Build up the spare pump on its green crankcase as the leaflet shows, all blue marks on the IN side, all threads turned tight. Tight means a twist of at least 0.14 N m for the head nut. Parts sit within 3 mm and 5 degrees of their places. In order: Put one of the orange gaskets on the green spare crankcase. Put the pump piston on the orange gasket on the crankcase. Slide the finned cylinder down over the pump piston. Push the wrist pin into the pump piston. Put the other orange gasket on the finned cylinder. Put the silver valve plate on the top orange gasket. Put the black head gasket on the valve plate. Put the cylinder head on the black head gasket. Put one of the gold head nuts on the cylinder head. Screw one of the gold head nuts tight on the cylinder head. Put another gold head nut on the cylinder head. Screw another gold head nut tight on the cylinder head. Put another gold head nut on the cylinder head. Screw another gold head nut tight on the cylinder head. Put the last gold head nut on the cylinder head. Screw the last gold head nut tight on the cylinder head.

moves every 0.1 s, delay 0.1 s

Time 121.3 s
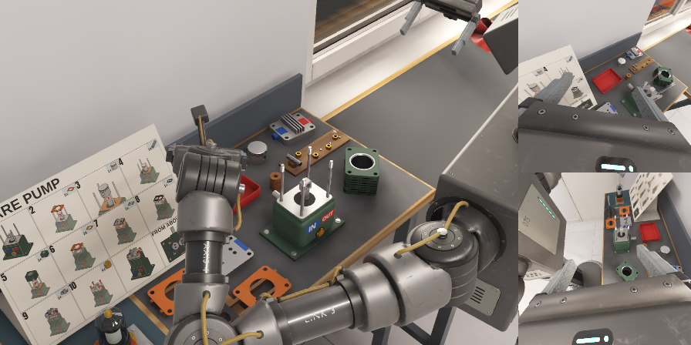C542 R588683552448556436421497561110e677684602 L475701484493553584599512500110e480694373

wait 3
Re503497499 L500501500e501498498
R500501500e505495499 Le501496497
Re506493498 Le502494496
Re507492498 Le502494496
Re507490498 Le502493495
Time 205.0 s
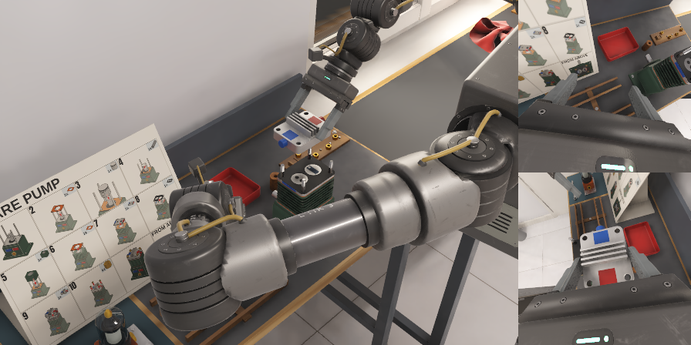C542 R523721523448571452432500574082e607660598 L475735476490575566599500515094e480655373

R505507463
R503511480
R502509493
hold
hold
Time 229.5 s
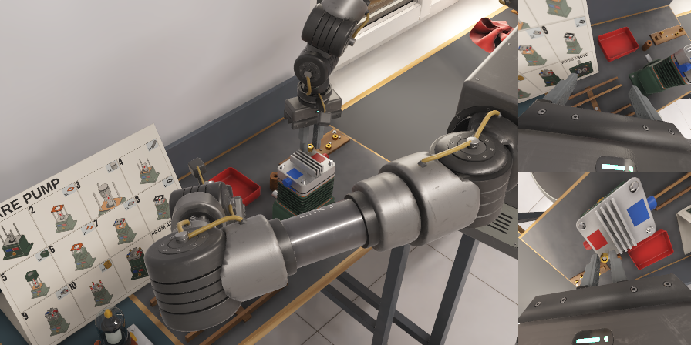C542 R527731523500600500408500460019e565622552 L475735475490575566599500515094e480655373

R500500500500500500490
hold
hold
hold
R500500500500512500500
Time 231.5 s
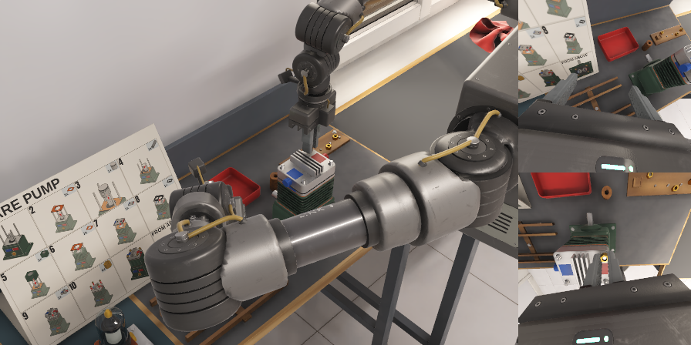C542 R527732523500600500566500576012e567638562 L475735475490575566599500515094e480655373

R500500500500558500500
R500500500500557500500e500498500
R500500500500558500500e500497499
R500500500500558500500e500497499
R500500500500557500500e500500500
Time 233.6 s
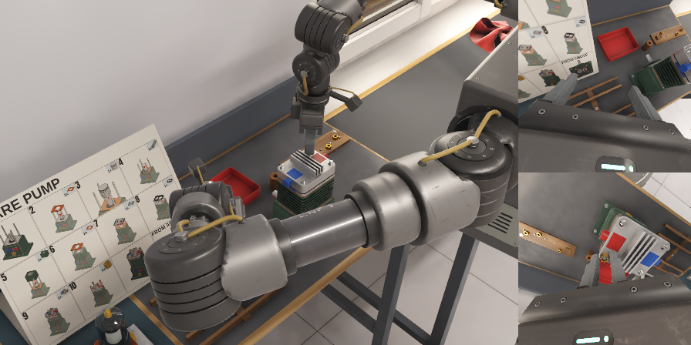C542 R527732523500600500489500401019e567639562 L475735475490575566599500515094e480655373

R500500500500447500500
R500500500500441500500
R500499499500441500500e498486493
R501499500500440500500
R501499500500440500500
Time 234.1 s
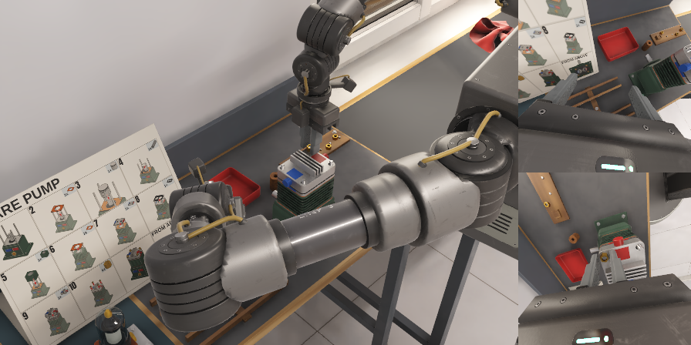C542 R527732522500600500573500431019e566634560 L475735475490575566599500515094e480655373

R500500501500440500500e498485491
R500500500500440500500
R500500500500440500500
R501500500500440500500
R500500500500440500500
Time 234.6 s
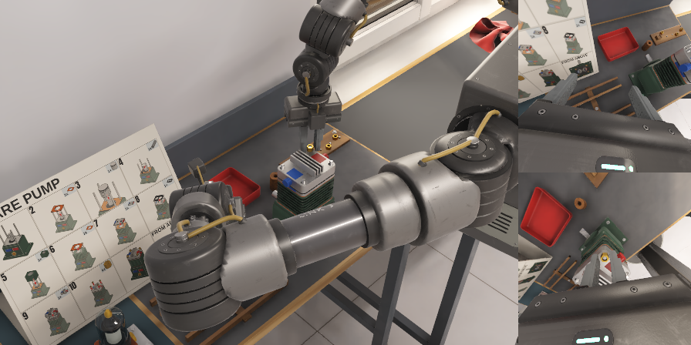C542 R527732523500600500596500529019e565626556 L475735475490575566599500515094e480655373

R500500500500440500500e499493494
R500499500500441500500e501499501
R501500500500441500500
R500500501500440500500e501500502
R500500501500440500500
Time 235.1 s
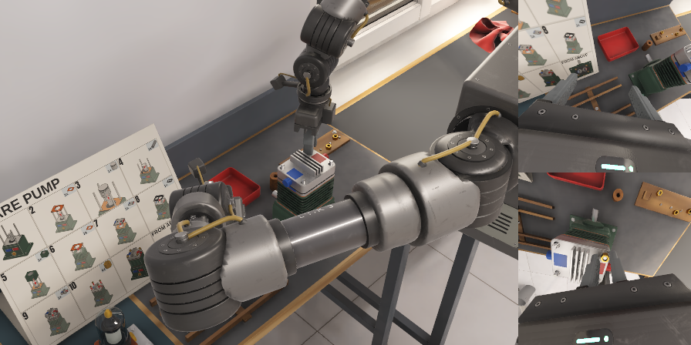C542 R527732522500600500533500594019e565624553 L475735475490575566599500515094e480655373

R500500500500440500500e501502503
R500500500500440500500
R500500500500440500500e501502503
R500499500500440500500
R501500500500440500500e501501502
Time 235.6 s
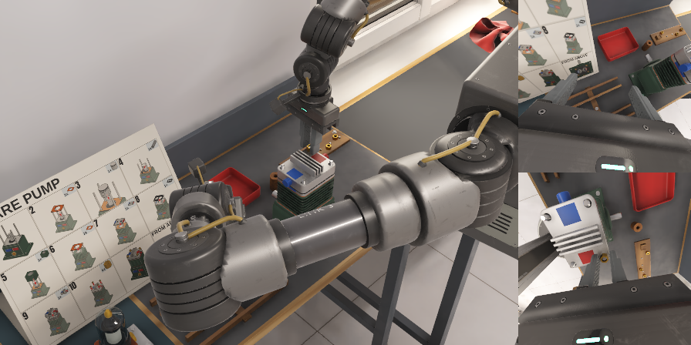C542 R527732523500600500427500568019e565623553 L475735475490575566599500515094e480655373

R500500500500440500500e500501501
R501500500500440500500e500503502
R500500500500446500500
R500500500500457500500e500500500
R500499500500472500500
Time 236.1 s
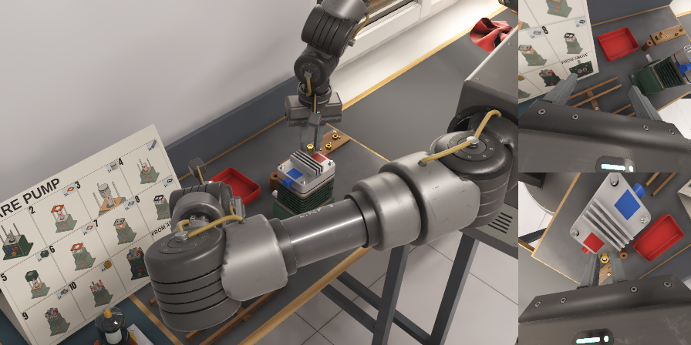C542 R527732523500600500403500476019e565623554 L475735475490575566599500515094e480655373

Re501504504
hold
R500501500500500500500
R500500500500500500490
hold
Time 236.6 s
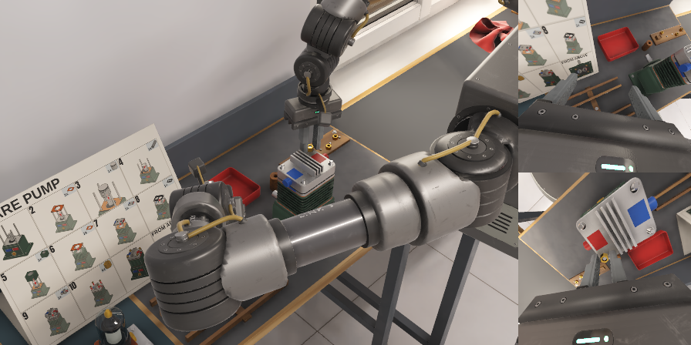C542 R527732523500600500409500459019e565624554 L475735476490575566599500515094e480655373

hold
hold
R500499500500512500500
R500500500500533500500
R500500500500551500500
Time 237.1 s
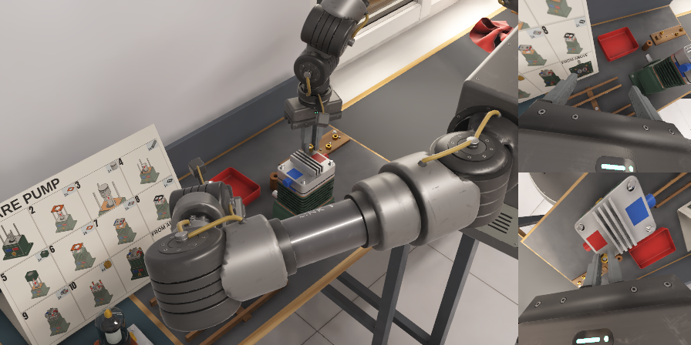C542 R527732523500600500405500470012e565625555 L475735475490575566599500515094e480655373

R500500500500557500500
R500500500500557500500
R500500500500558500500
R500500500500558500500
R500500500500557500500e502511507
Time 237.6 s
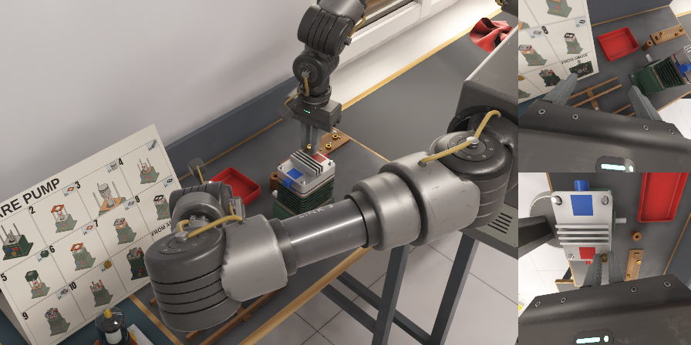C542 R527732523500600500423500563012e566632559 L475735475490575566599500515094e480655373

R500500500500557500500
R500500500500558501500
R501500500500558501500
R501500500500557500500e501502502
R501500500500557500500
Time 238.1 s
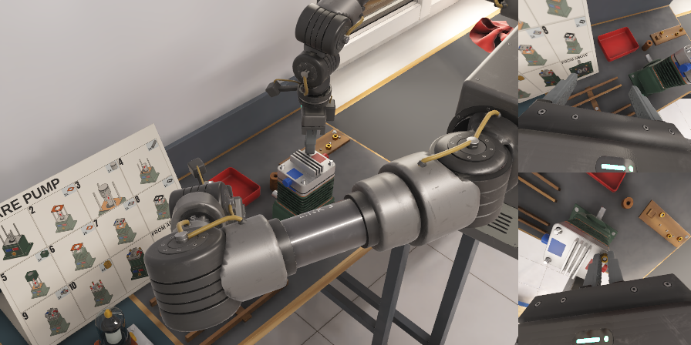C542 R527732523500600500512500599012e567638562 L475735475490575566599500515094e480655373

R501500500500557500500e500500500
R501500499500558500500e500498500
R501500499500558500500
R500500499500558500500e500499500
R500500499500557500500
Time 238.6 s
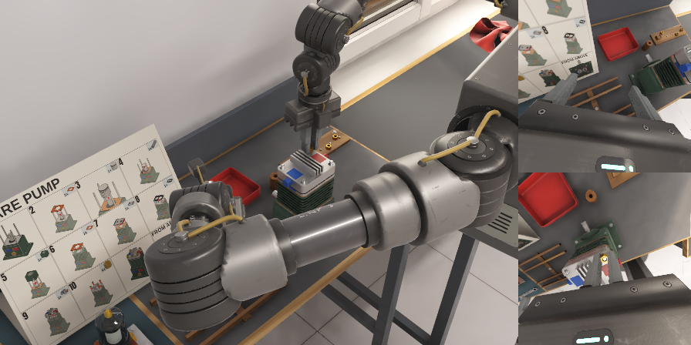C542 R527732523500600500590500543012e567638562 L475735476490575566599500515094e480655373

R500500499500558500500e500498500
R500500499499558500500e500500500
R500500499499558500500e500495499
R500500499500558500500
R500500499500558500500e500501500
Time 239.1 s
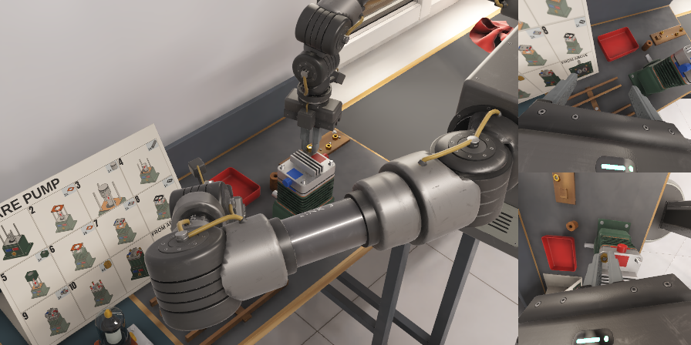C542 R527732523500600500590500456012e567638562 L475735476490575566599500515094e480655373

R500500499500557500500e500499500
R500500499500558500500
R500500499500558500500e501507503
R500500500500546501500e501503502
R500500500500524501500
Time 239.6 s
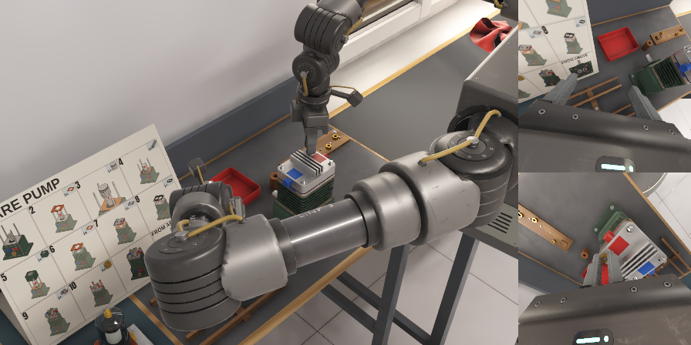C542 R527732523501600500501500400012e567639562 L475735476490575566599500515094e480655373

hold
hold
hold
R500499500500500500510
R500499500500500500507
hold
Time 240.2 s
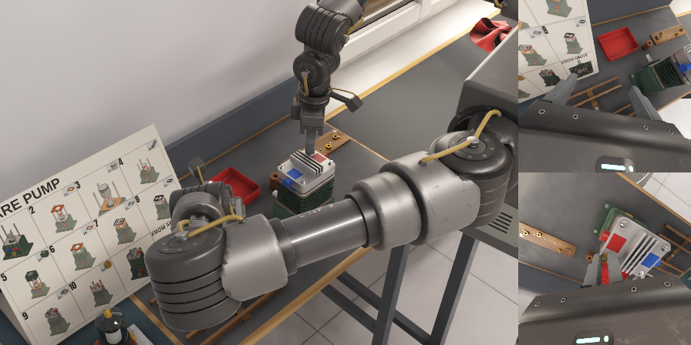C542 R527732523500600500489500401012e567639562 L475735475490575566599500515094e480655373

R500500500
R500500500500488500500
R500500500500467500500
R500500500500450500500
R500500500500444500500e499486495
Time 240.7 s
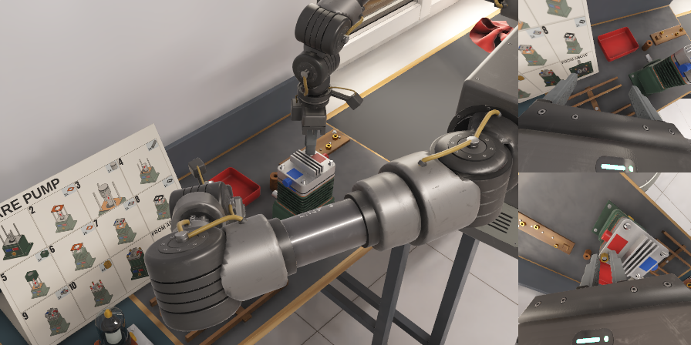C542 R527732523500600500508500400019e567638562 L475735475490575566599500515094e480655373

R501500500500443500500
R501500500500443500500
R500500500500443500500e498485492
R500500500500443500500
R500499500500443500500
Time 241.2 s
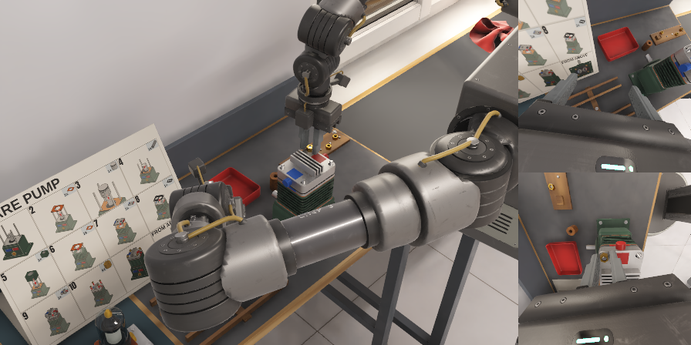C542 R527732522500600500582500443019e566632559 L475735475490575566599500515094e480655373

R501500500500443500500
R500499500500442500500e498486490
R500500500500442500500
R500499500500444500500
R500500500500443500500e500495497
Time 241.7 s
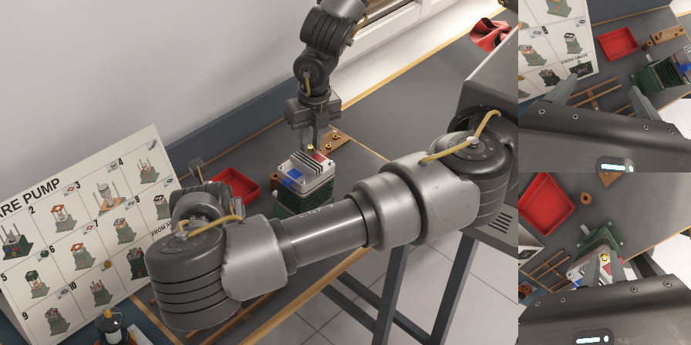C542 R527732523500600500592500539019e565625554 L475735475490575566599500515094e480655373

R500500500500443500500e500502501
R501500500500443500500
R500500501500444500500e501500502
R500499501500444500500
R500500500500443500500e500502501
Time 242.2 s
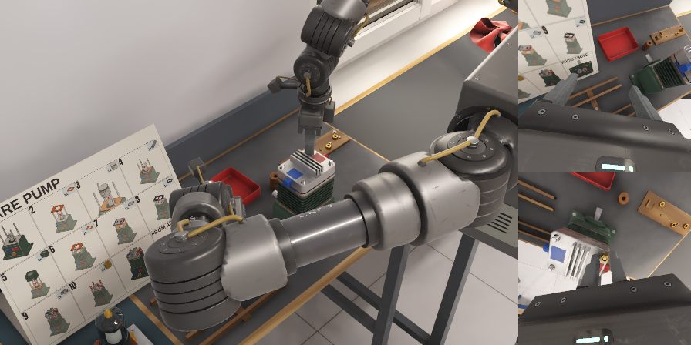C542 R527732523500600500508500600019e565624553 L475735476490575566599500515094e480655373

R500500500500443500500
R500500499500449500500e500501501
R500500500500459500500e501503504
R501500500500473500500
R501500501500487500500
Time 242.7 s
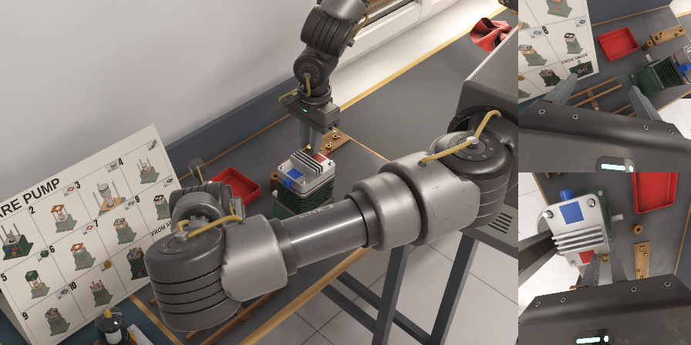C542 R527732522500600500427500568019e565624554 L475735475490575566599500515094e480655373

hold
hold
R500500500500500500488
hold
hold
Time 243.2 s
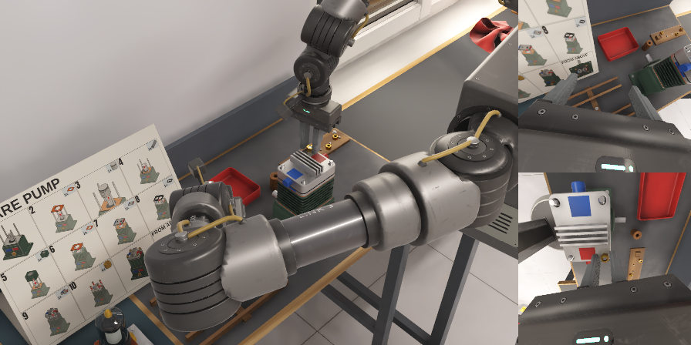C542 R527732523500600500419500559018e565624554 L475735475490575566599500515094e480655373

hold
R500500500500513500500
R500500500500534500500
R500500500500550500500
R500500500500557500500
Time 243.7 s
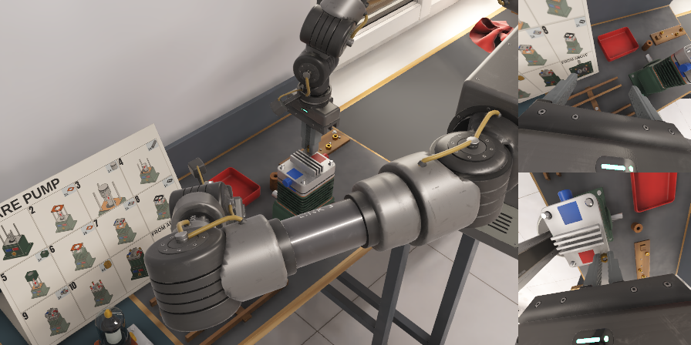C542 R527732523500600500440500580012e565625555 L475735475490575566599500515094e480655373

R500500500500558500500
R500500500500557500500
R500500500500558500500e502511507
R500500500500557501500
R500500500500558501500
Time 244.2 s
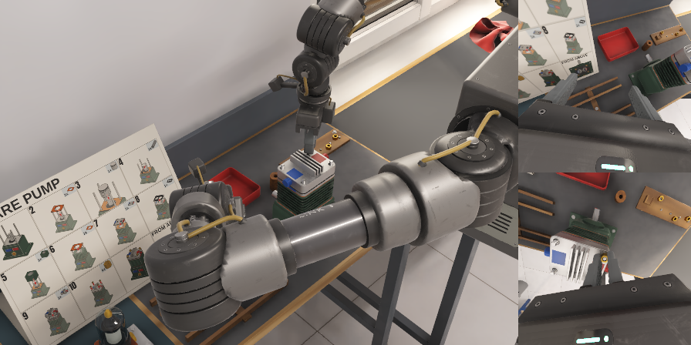C542 R527732523500600500535500593012e566633559 L475735475490575566599500515094e480655373

R500500500500557500500
R500500499500558500500
R500500499500557500500e500503501
R500500499500558500500e500499500
R500500499500558500500e500499500
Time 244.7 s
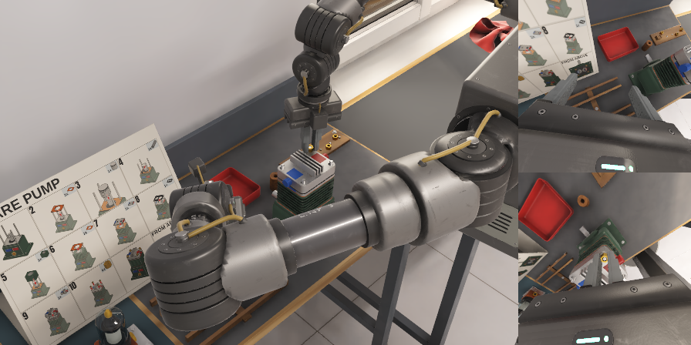C542 R527732523500600500598500520012e567638562 L475735476490575566599500515094e480655373

R500500499500557500500e500500500
R500500499500557500500
R500500499500557500500e500499500
R500500499500558500500
R500500499500552500500e500499500
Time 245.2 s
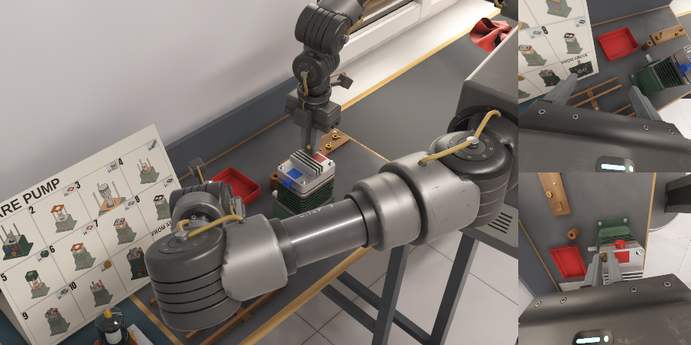C542 R527732523500600500569500428012e567639562 L475735476490575566599500515094e480655373

R500500500500542500500e500495499
R500500500500531500500
R500500500500522500500
R500500500500515500500
hold
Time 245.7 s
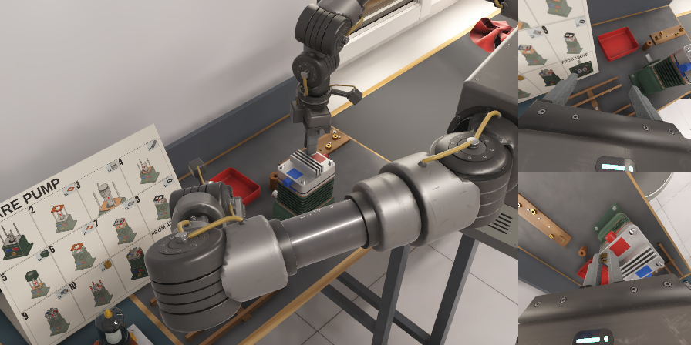C542 R527732523500600500518500402012e567638561 L475735475490575566599500515094e480655373

hold
hold
R500500500499501500510
R500500500499501500508
hold
hold
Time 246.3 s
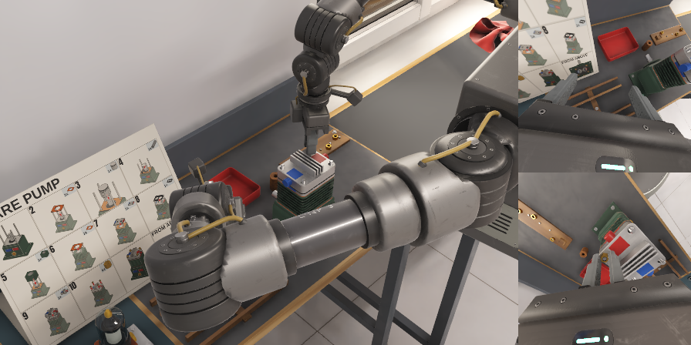C542 R527732523500600500514500401022e567639562 L475735475490575566599500515094e480655373

hold
hold
hold
hold
hold
R500488500500499500500
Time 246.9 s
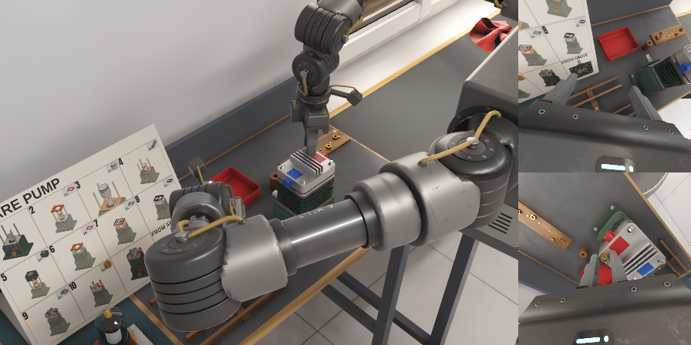C542 R527732523500600500513500401020e567639562 L475735475490575566599500515094e480655373

R501479503500497500500
R505483519501491501500
R511498536501484501500e519490524
R512514547500481501500e521499527
R510524549500480500500e519509525
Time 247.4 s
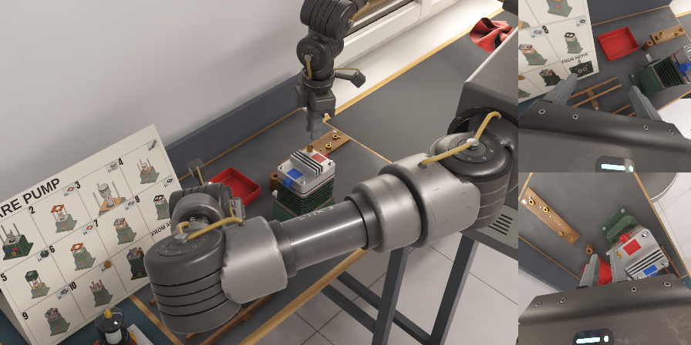C542 R529728532499600500529501404020e571634567 L475735475490575566599500515094e480655373

R507534547500480500500e516518522
R504540543500479500500
R500544538500480501500
R496545536501480501500
R493546535501480500500
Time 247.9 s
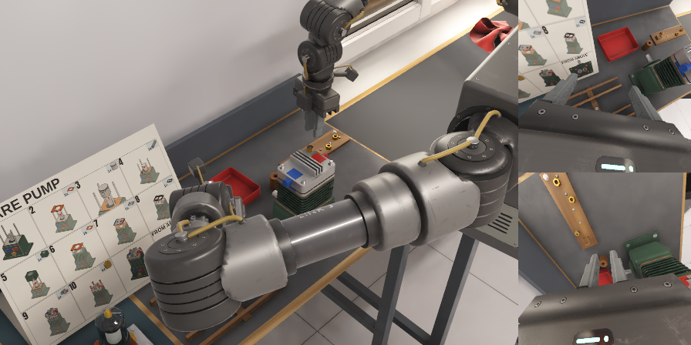C542 R531744552499600500557500418020e578643577 L475735475490575566599500515094e480655373

R490546534500480500500
R488545533500480500500
R487542530501481500500e492539486
R490534521501485500500e495537487
R495524511500490500500e497528490
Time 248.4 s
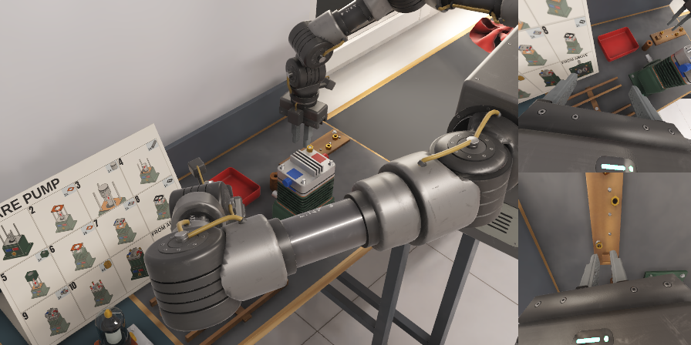C542 R526769570500600500583500445020e576660574 L475735475490575566599500515094e480655373

R498512504e499514495
hold
hold
hold
R500500500
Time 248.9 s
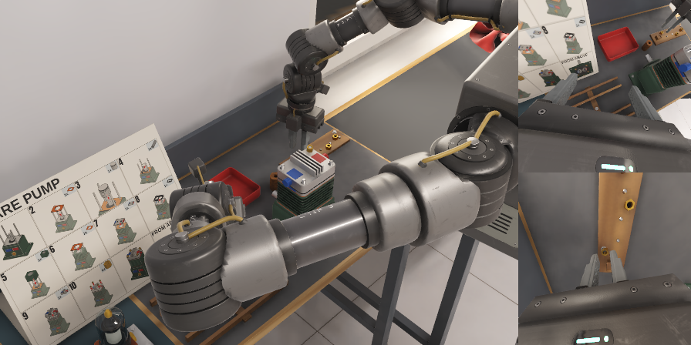C542 R525773572500600500586500450020e575667571 L475735475490575566599500515094e480655373

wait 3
R501506500500501500500
R501512500
R501514500500501500500
R500511501
R500507500
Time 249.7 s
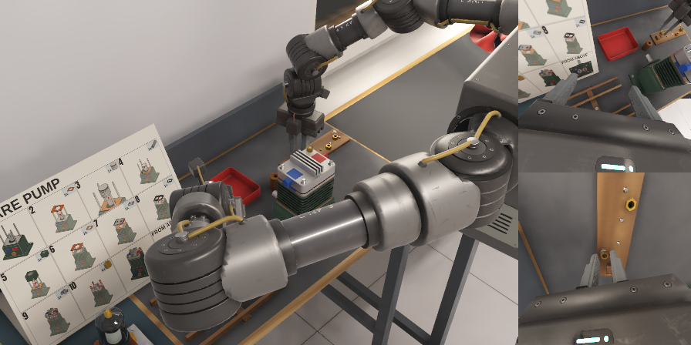C542 R525777572500600500586500449020e575670570 L475735475490575566599500515094e480655373

hold
hold
R500499500500500500489
hold
hold
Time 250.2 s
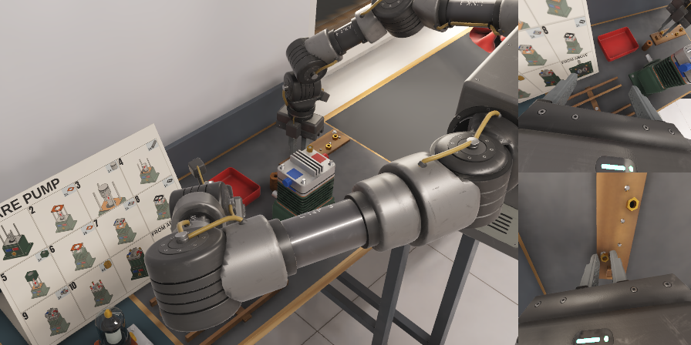C542 R525779572500600500586500448014e574672569 L475735475490575566599500515094e480655373

hold
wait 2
R502489498
R505478494
R514468485500500499500
R524466473500500498500
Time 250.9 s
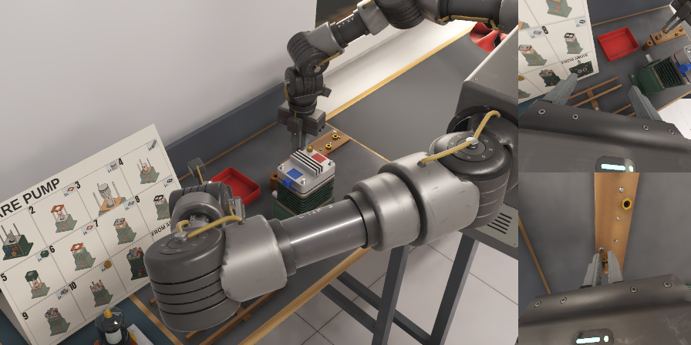C542 R526773571500600500586500448012e576668572 L475735475490575566599500515094e480655373

R531464467500500498500
R535466464499499497500e513473517
R538469463499491497500e509474512
R539471462499482496500
R539473463499470497500
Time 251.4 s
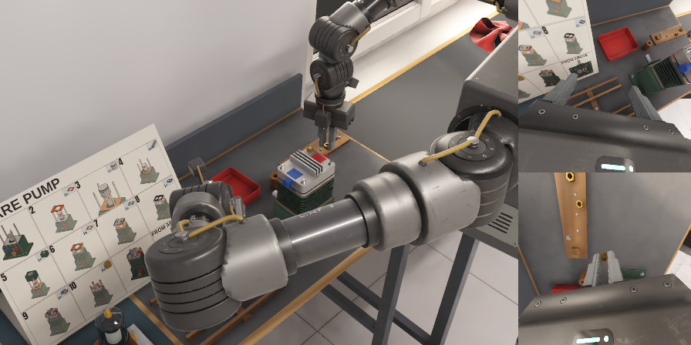C542 R543756554503600500589497455012e582654581 L475735475490575566599500515094e480655373

R538474463500461497500
R536476464500455497500
R534478466501453497500e487478487
R530480467501452498500e484478483
R526482469501452499500e483481481
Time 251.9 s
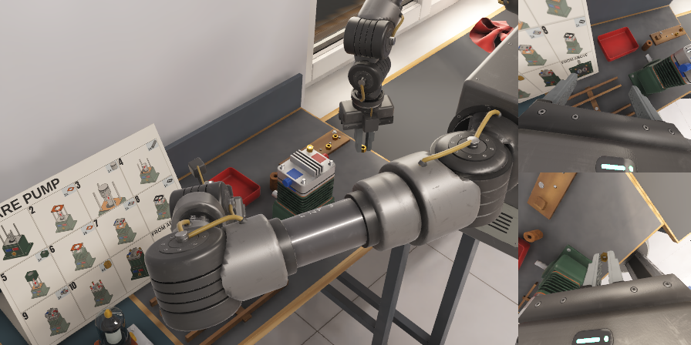C542 R561744537505600505597494524012e581643580 L475735475490575566599500515094e480655373

R521484472500453499500e483485478
R517485474500453499500
R512486475500453499500
R509487476500453499500
R504488477500453500500
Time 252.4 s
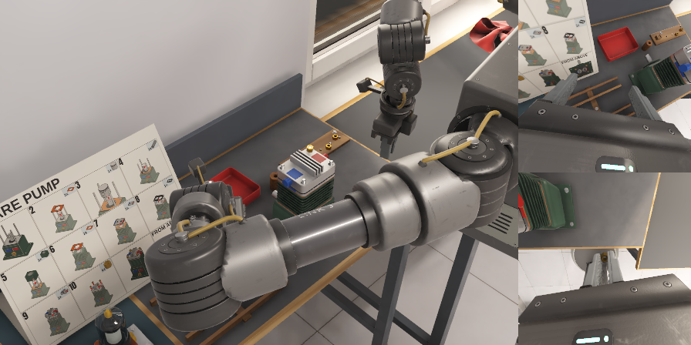C542 R570737524501600508554493584012e573635569 L475735475490575566599500515094e480655373

R500488478499453500500
R496489479499453499500e491491484
R493490480499453499500e493491487
R488490481499453500500e495493489
R484490482499453499500e497495493
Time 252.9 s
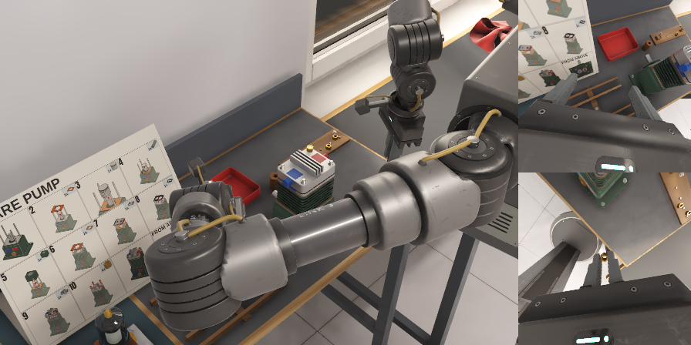C542 R569730512496600505467493594012e567630561 L475735475490575566599500515094e480655373

R480491484499453499500e499495497
R476492485499453498500
R471492486499452498500
R467491486499452499500
R462492487500452499500
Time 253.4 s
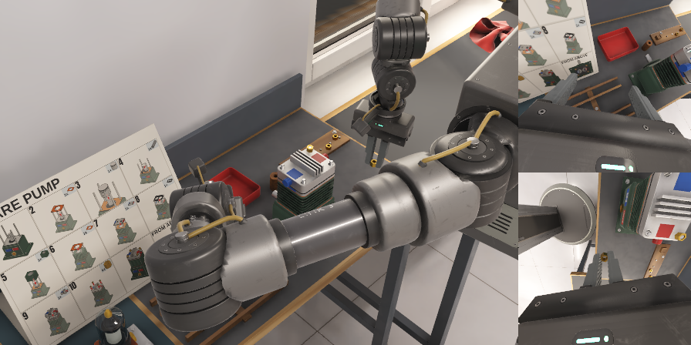C542 R557726504496600500408497539012e566628557 L475735475490575566599500515094e480655373

R459494489500453499500e492493481
R455495490501453499500e491490478
R453497492501453499500
R451501494501453499500
R453505495501456499500
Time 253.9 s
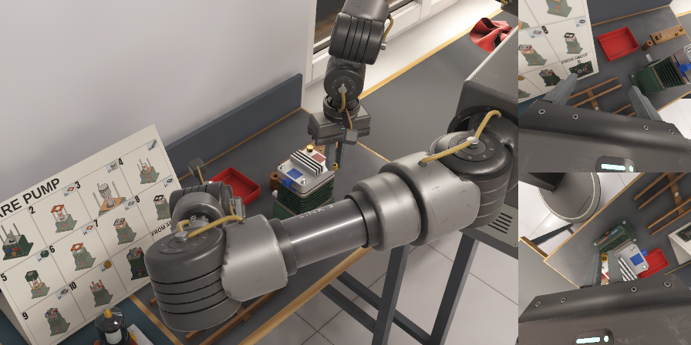C542 R535723498500600499409499459012e562625548 L475735475490575566599500515094e480655373

R465511497501471500500
R480514498500487501500
R493511500500497501500
hold
hold
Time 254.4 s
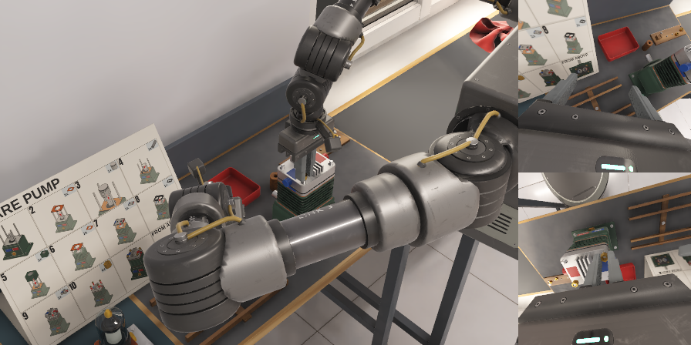C542 R522728497500600500428500431012e558628537 L475735475490575566599500515094e480655373

hold
hold
hold
hold
hold
hold
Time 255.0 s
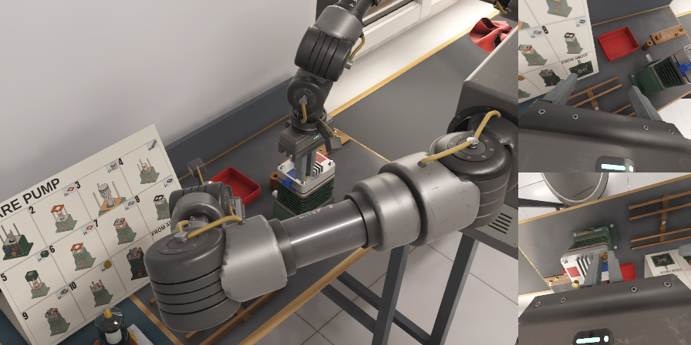C542 R523728497500600500428500431012e558628538 L475735475490575566599500515094e480655373

R500501500
R500502500
R500503500
R500504500
R501504500
